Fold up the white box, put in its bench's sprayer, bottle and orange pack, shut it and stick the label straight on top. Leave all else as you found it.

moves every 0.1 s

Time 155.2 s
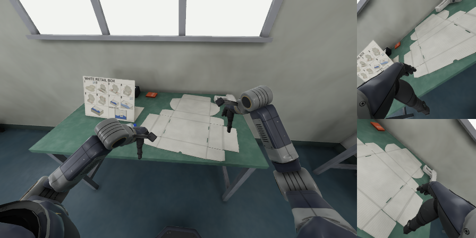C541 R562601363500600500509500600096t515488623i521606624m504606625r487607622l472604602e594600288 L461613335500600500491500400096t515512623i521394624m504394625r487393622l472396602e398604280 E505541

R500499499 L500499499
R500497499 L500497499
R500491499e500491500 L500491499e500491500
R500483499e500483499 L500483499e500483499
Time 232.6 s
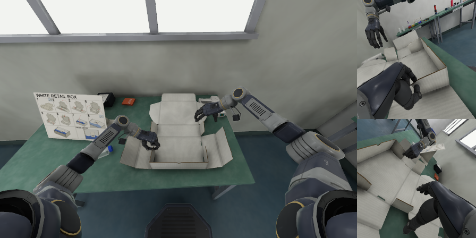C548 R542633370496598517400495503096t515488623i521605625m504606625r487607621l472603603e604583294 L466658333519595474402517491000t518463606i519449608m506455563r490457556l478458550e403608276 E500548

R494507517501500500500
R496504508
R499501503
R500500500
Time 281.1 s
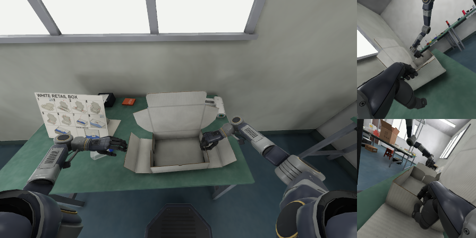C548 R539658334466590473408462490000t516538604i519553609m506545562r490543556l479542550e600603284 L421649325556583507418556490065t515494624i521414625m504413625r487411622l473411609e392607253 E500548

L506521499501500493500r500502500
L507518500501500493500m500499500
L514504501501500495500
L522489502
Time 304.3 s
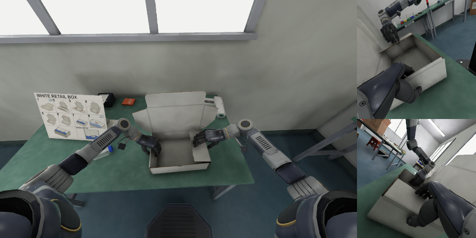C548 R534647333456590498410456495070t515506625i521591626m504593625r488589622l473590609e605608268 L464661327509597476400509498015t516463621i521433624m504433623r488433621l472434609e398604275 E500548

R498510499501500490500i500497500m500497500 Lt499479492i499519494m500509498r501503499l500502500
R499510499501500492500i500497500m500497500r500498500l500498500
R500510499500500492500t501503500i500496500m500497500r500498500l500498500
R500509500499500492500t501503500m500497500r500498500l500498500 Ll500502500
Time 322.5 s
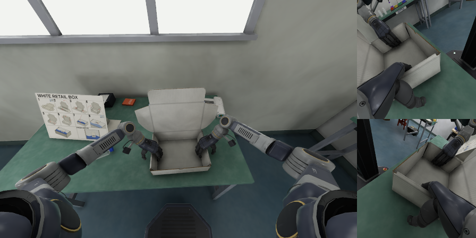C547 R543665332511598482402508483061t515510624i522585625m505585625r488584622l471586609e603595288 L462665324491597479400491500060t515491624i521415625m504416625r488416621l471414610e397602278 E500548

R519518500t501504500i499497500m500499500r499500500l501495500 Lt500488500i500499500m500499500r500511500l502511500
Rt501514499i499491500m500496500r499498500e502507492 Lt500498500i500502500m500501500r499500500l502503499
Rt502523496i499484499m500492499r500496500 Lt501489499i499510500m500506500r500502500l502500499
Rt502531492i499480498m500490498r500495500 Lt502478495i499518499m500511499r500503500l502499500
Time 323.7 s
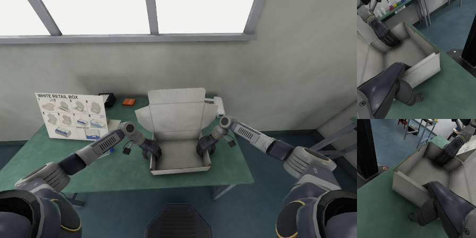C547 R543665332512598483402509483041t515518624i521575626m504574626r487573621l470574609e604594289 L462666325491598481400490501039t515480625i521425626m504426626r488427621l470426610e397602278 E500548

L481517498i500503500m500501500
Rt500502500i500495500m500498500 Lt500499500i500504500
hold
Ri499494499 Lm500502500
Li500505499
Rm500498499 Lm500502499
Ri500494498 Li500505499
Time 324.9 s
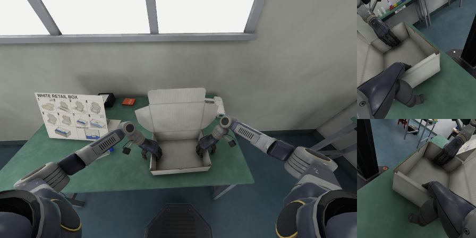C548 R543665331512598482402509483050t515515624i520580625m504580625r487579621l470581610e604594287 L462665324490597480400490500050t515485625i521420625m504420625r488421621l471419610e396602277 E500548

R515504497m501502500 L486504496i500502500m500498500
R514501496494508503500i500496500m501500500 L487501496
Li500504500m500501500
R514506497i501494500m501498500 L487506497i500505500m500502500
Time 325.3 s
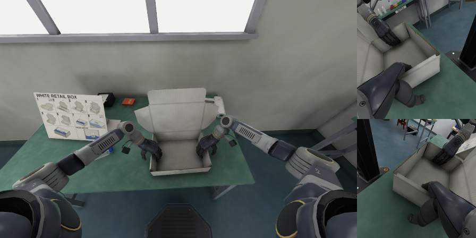C548 R544664329513597479402510485054t515514624i520582625m504583625r487581622l471582610e605594286 L462664322490597477401490500054t515486625i521417625m504417625r487419621l472419610e396601275 E500548

R514510498m500497500 L486510498i500506500m500503500r500502500
R515513499i501493500r501498500 L485513498i501506500m500503500
R516516499m500497500 L484515498i501506500m500503500
R517518499 L483518498m500503500
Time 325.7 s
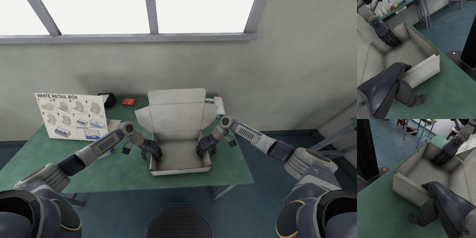C548 R543665330512597481402509484051t515514624i521580625m504580625r488579622l471582610e604595287 L462665323491597478400491500051t515486625i521420625m504419625r487420621l471419610e396602276 E500548

R518519498i500494500m500498500r499500500 L483519498i500505500
R518519498 Lm500502500
Rr500501500 L483518497
Ri500496500
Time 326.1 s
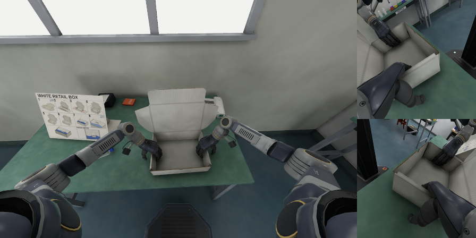C547 R543665331511598482402508484049t515514624i521578625m504579625r487580622l470581610e604595287 L462665324491598480400491500049t515486625i521422626m504421625r487421621l471419610e397603277 E500548

Li500503499
Rt500505500i500498500m500495500r500495500l502494500 Lt500495500i500502500r500505500l502506499
R517518498i500499500l502492500 L484518497i500501500l502508499
R516518497t500505500m500501500r500495500l502498499 Lt500495500i499500500r500505500l502503500
Rt500504500r500495500l503498499 L485517497t500495500r500499500l502502500
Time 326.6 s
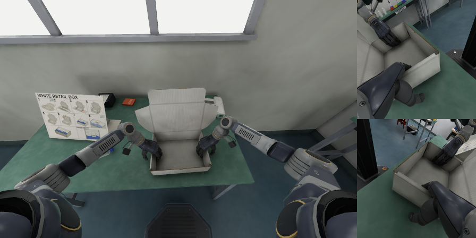C547 R543665331511598483402508484044t515519624i521578626m504577625r488576622l470575610e604595287 L462665324491598480400491500045t515481625i521421625m504422625r487424622l470426609e397603277 E500548

R515517497t500504500r500499500 L486517496t500497500i500502500m500501500r500501500l503499500
Ri500497500m500498500 Lt501487497i500508499m500504499r500502500
R514517496t501513497i500491499m500494499r500497499 L487517496t502476493i500515498m500507498r500504499l503499500
R513517496t502524493i499485497m500491498r500496499 Lt503470489i499518496m500509498r500505499
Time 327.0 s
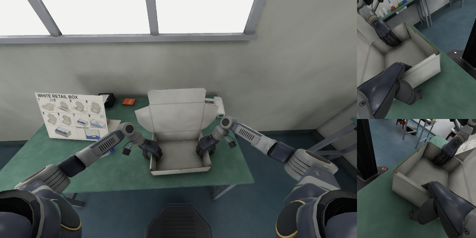C547 R543665331511598482401508485037t515525624i521576626m504577625r488575622l470573609e605595287 L463665324492598480400492499027t516468622i521426625m504425624r487426621l470426609e397603276 E500548

R513518496t503528490i499482496m500491498r500495499 L487516496t502482493i500514497m500506499
R514520496t501515495i499488497m500495499 Lt498520506i500500501m500501502r500502501l502501500
R515522496t498480506i500501501m500500502r500500501e498508495 Lt497528508
R515524496t497473508m500502502e497509496 L486515497492495498500t498526506i500498501
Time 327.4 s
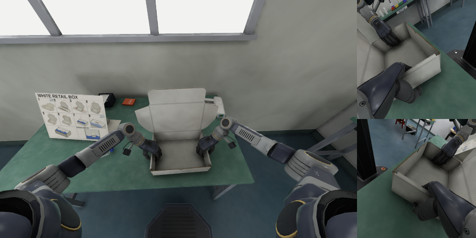C547 R543666331510598483401508486012t517542619i521569625m504569624r488571621l470573609e605596287 L463666324492598480400492499027t515470623i521428626m504429625r487429622l470427609e397603276 E500548

R515525496t498475505i500503501e496511496 L487515497t499508501
R515525496491506501500t500492501e496511496 L487515497
Rt500501499 Lt500497500i500502500
Rt500503500i500499500
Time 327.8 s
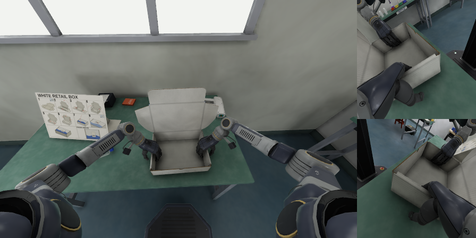C547 R542666331509598484401507486036t515521624i521572626m504571625r488572622l470573609e605595286 L463665324492598480400492499036t515479624i521427626m504428626r487429622l469427609e397603277 E500548

hold
hold
Ri500498500 Li500503499
R516522496t500503500r500494500l503495500 Lt500497499i500505499r500506500l503506500
R516518495t501511498i500494499m500497500 L487516497t501491498i500507498m500503499
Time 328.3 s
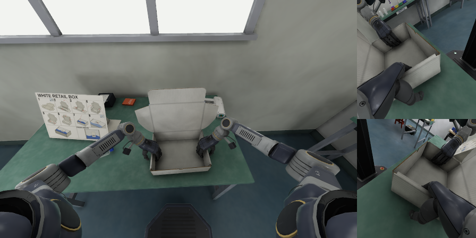C547 R543666331509598484401507486033t515524625i521572626m504571625r488569622l470570609e605595286 L463665324492598480400492499032t515476624i521429626m504429625r487431622l469431609e397603277 E500548

R516514496t502519495i500489498m500495499 L486517497t501485497i500510498m500504499r500504499
R515511496t502520494i500488497m500495498r500496499 L486517496t501483496i500511498m500505499r500504499e499504492
R515510496t499493502i500499500m500499500r500501499l503502500 L485519496t500493498i500507498m500502499
R514510496m500500501 L485521496t499511503i500500501m500500501r500498500l503496500
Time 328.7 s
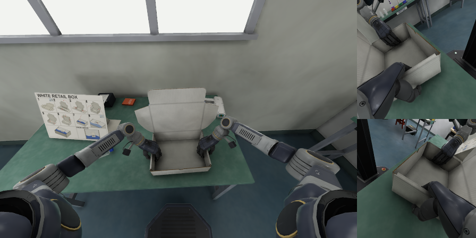C548 R543665330511598482401508486019t516535623i521569626m504569625r487568622l470568609e605595286 L463665323493598480400492499014t516461621i521433625m504432624r487434622l469434609e396602276 E500548

L484523496
R500501501500500500500i500497500m500498500l503502500 L500500500500500500500m500500501r500497500
R500501501i500496499 L500500500499500500500r500499500
Rm500497499 Li499502499
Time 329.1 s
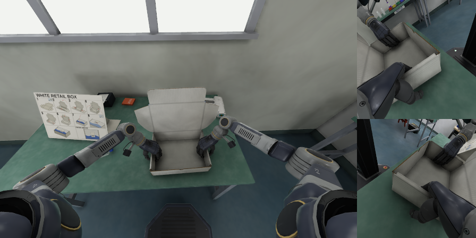C548 R543664329513598483402510484028t515526625i521569626m504568626r487569621l472570609e605594286 L463665322491598482400491501028t515474625i521431626m504432626r487431622l472430609e396602274 E500548

Li499502499m500501500r500501500
Ri500497499 Li499502499
hold
R502501499498502502500t500502499i500498499r500495500l500495500 L498501499498499499500t500498499m500502499r500505500l500505500
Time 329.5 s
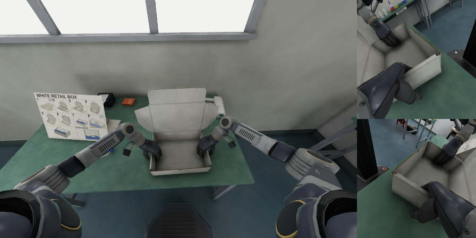C548 R542665329512598482402509485028t515526625i521569625m504568626r487569621l472570609e605594285 L463665322492598481400492500028t515474625i520431625m504432626r487432622l472430609e396603274 E500548

R503501496494503503500t501507498i500496499m500498499r500494500l500494500 L496501497493497497500t501493499i500504499m500503499r500506500l500506500
R505502494489504504500t501513497i500493499m500496499 L495501494488496496500t501488497i500507498m500504498
R508503493486504504500t502517495i500491498m500495498 L493502493486496496500t502484495i500509497m500505498r501503499e503500504
R510506493486505503500t501516495i500491498m500495499r501497499 L491505494486495496500i500508498r501504499
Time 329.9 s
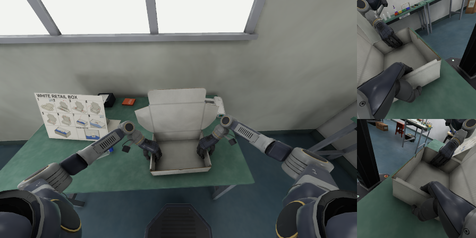C548 R542663327506595469401502486009t516541621i521565625m504565624r487564622l471564609e603596287 L464664321498595468400497498009t516460621i520436624m504435624r487436622l471436609e398603277 E500548

R511510495489505502500t501508497l501499500 L489509495490496497500t500494498i500506499
R512514496t499485504i500501501m500501501r500502500l502504500 L488513497t500502501i501502500m500501500r500501500l502501500
R512516496t499482504i500502501m500502501 L488515497t500504502r500501500
R512517496t499484504i500502501m500502501 L488516497t500505502i501501500m500500501l502501500
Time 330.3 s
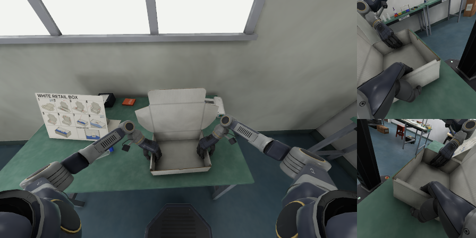C547 R542664328506595469401501486023t515528624i521566626m504566625r487565621l471567609e602596289 L464664321499595468400498499011t516462622i521436625m504436624r488438622l471437609e398603278 E500548

Rt500496501l502501500 L488516497492494499500t499505502i500501500
R512517496t500502500i501500500 Lt499509502i500498501m500498501r500495500l502495500
hold
Ri501499500 Li500498501m500498501r500495500
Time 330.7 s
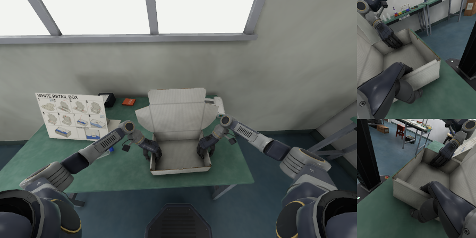C547 R542664328506595469401501486024t515527625i521567626m504566625r487565621l471567609e602596289 L464664322498595468400498499021t515471624i521434625m504434625r488434622l471434609e398603278 E500548

Rt500501500 Lr500499500
Lr500501500
Rt500503500i500498500r500498500l502499500
R512518496t500505499i499496499m500499500r500494500l502494500 L488515497i501501500m501500500
R511521496t501510497i499493498m500497499l502495500 L489514497
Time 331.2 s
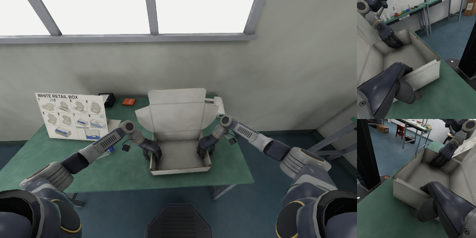C547 R542664328506595469401501486020t515530624i521565626m504566625r487564622l470565609e602596289 L464664322498595468400498499023t515472624i521433626m504434626r488434622l471433609e398603279 E500548

R511523496t501514495i499491497m500496498r500498499 Li500502499
R511524496t501510497i500494498r500498499e495507500 L490513497
Ri500495499l503500500e494507501 Lm500501500
R512524495m500499500r501500500 Li500502500
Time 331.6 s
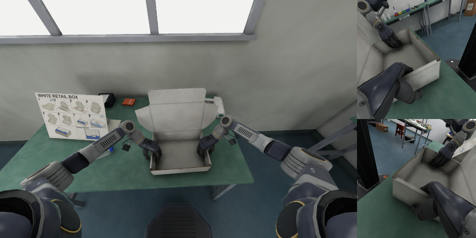C547 R541664329505596471401501486007t516540622i521561624m504562624r487560621l470561609e603596289 L464664322498595468400498499023t515472624i521433625m505434625r488434622l471433609e398603279 E500548

R511524495l503499500 Li500503500
R510524495t500502500
R509524495t500500501i500497500m500500501r499501500l502499500 Lm499502500
R509524495t499499501i500498500 Li501503499
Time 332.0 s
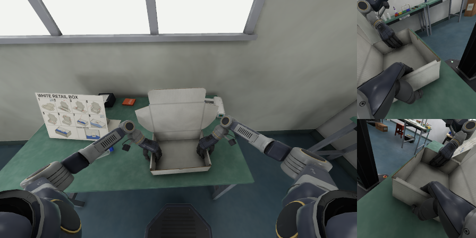C547 R541664329505596472401501486007t516539622i521560625m504561624r488561621l470560609e602596289 L464664322498595468400498498022t515472624i521434626m504434625r488434622l471433609e398603279 E500548

R509524495t499498501i500499500
Rt499498501r500501501l503499500 Lt500499500r500502500l501501500
R509521495t499498501 L490516498t501497499i500503499m501502499r500507500l501506500
R510518495t499498500 L490519497t501492498i499505499m501503499r500506500
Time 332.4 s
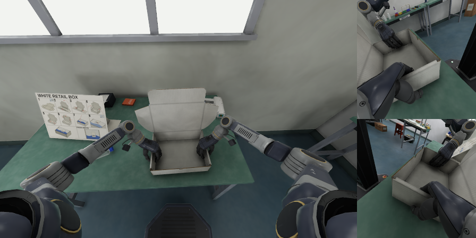C547 R541664329504596472401501487010t516536624i521560625m504562625r487562622l470558609e603596289 L464664322499595468400498498020t515471624i521435625m504435625r488436622l470435609e398603279 E500548

R510515495t499498500 L489522497t501488497i499507499m500503499
R510512496t499495501i500503501m500501501r500501500l503507500 L489524497t501489497i499506498m500503499r500503499
R499502502500500500500 L500501502499500500500t501494498l503499500
R499503503i500502500 Lt500499500i500501499m500499500r500500499l503498500
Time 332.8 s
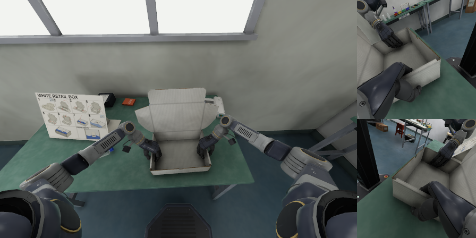C548 R541664328507596473401503485016t515532624i521563626m504562626r487563622l471563609e603595288 L465664322496596473400496500007t516461621i521439624m504439624r487440622l471439609e398603277 E500548

Lt499506502i500499501m500498501r500496500l502495500
Lt499510502i501496501m500496501r500494501l501494500
Lt499509502i500496501
Ri500499500 L498502499l500498500
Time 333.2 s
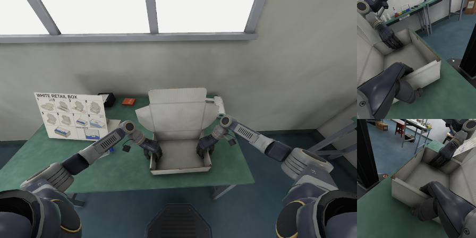C548 R541664328506596472401502486018t514531625i521564626m504563626r487563622l473565609e603596287 L465664321499595470400498499019t515469624i521435625m504435625r487435622l473433609e398604277 E500548

Rm501500499 Lt500502501r500499500
Ri500498500
Li501500500
Rt501503500r500497500l500498500 Lt500497500i501499500r500503500l500503500
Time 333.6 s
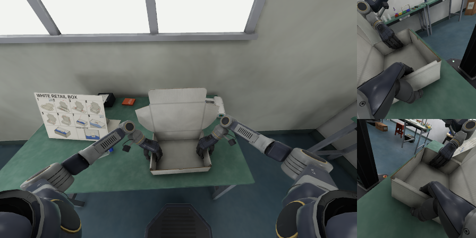C548 R541664328505596472401501486018t514531625i521564626m505564625r487563622l473565609e603596287 L465664321499595469400499499022t515471625i521434625m504434625r487435622l472433609e398604277 E500548

R502502499496502501500t501506500r500495500l500496500 L497502500497499499500t500494500r500506500l500505500
R504502499493503503500m499500500r500494500 L497503500495498497500l500505500
R505503499492503503500t500505500r500500499l500496500 L496503501493497496500t500495500r500500499l500506500
R506504499491504503500t500503499i500497499r501497499 L494504502492497497500t500495500m500499500l500506500
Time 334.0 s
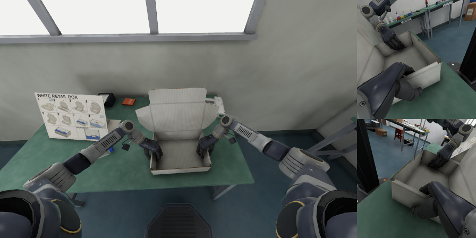C548 R540663328502594466401498488014t514535625i521563626m504564625r487561622l472560609e602597288 L466663322503594465400503498016t515465625i521433625m504435625r487436622l472439610e399604278 E500548

R507505499492504502500t501509496i500494498m500498499 L494505503494497498500t500495500
Rt503516494i500491497m500497499r501497499 Lt501497499i499501500m500501500r500501500l501497499
R508510500t504518493i499490497m501496499r500496499 L494507502t501491496i499505499m500503499
R508514500494504502500 L493509501495496498500t502485494i499508498m500504499r500502500
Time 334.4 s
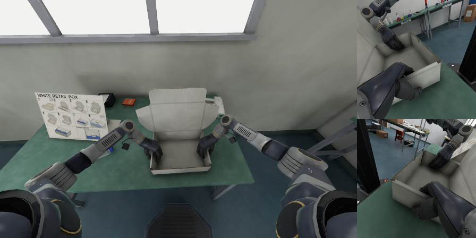C547 R541663328502594466401497487008t514537624i521559624m504560624r488558621l472559609e601597289 L466663322504594465400503499013t515463624i521436625m504435625r487437622l472437609e400605279 E500548

R509517499494505503500e496507498 L493510501t502484494i500508498m500504499l501500500
R509521498493505503500i500494498r500499500e496509497 L493511501494496497500t502484494r501503499
R510524498491505503500r500499500e493512497 L493512501l501500500e501504497
R511528497491506504500e492514496 L493513500493495497500l501500500
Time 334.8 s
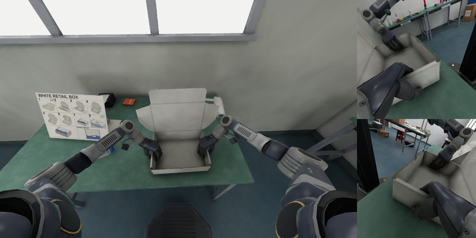C547 R541664329501595469401496485006t516537623i521557624m505559624r487556621l471559609e601597290 L466664323504594466400505500009t515462624i521438624m504438624r488439621l471438609e400605280 E500548

R511528496e492514496 L493513500493495497500
R512528496
R511527496488507502500t500515495
R501502503499500500500 L501502504499500500500
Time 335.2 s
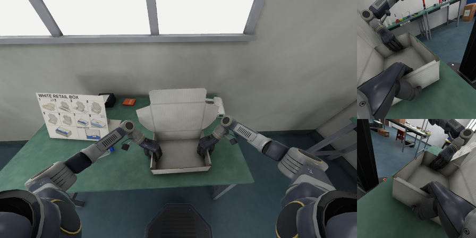C547 R541664329502596471401497483006t517539623i521559624m505559624r487556621l471559609e602597290 L466664323503595468400504502007t516461623i521439624m504438624r488440621l471438609e400604280 E500548

hold
Li500504499m500501500
R499503499
Lt499486495
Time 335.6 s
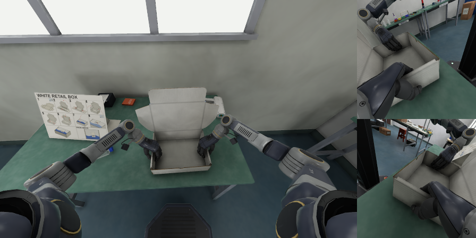C548 R541664329502596471402497482006t516539623i521559625m505560624r487556621l472559609e602597288 L465663322502595468400503503006t517461623i521440624m504439624r488440621l472438609e399604279 E500548

Rt501512496i500495499 Lt499488496
R501505500497503501500t500505498i500498499 L500503500497497499500t500495499i500501500
R502505499496504500500t500500499i500501500m500501500r500501500 L499504500496496500500t501500500i500499500m500499500r500499500
R503506499494505499500t500499500i500502500m500502500r500502500l500502500 L498506501496496501500t501501499i500498500m500498500r500498500l500498500
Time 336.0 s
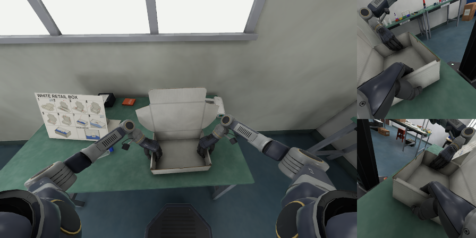C548 R541664329502595469401497484009t515536623i521560625m505560624r487557621l472559609e602597288 L466664322503594466400503501010t517463624i521438625m504439624r488439621l472438609e400604279 E500548

R505508500493505498500t501499500i500503500r500503500l500503500 L496507501495495502500t501502499i500497500m500496500r500496500l500496500
R507509500493505497500m500501500 L495508501494495502500t500502499i500496500m500495500r500495500l500495500
R508510500492505497500m500499500e497499503 L494510501494496502500t499513500i500489500m500489500r500490500l500490500
R509513500492505499500m500499500e496501503 L493511501494496502500t499514501i500488500m500488501r500491501
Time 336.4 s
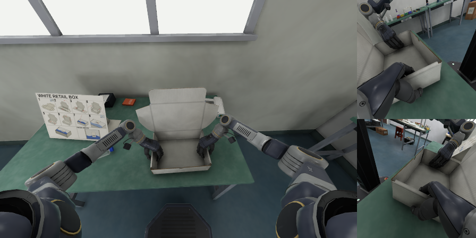C547 R541664329505594467401500487011t516536624i521562625m505561624r487560622l472562609e601596291 L466664323501594466400500497026t516471624i521430625m504430624r488431621l472429609e400604280 E500548

R510516500 L493511501t499511501i499489500m500489501
R512519500 L493512501i500498501m500496501r499497501
R513521500m500499500 L493513501t499501500i500504500m500503500r499498500l501499500
R513524500 L492513501i500505500m500505500
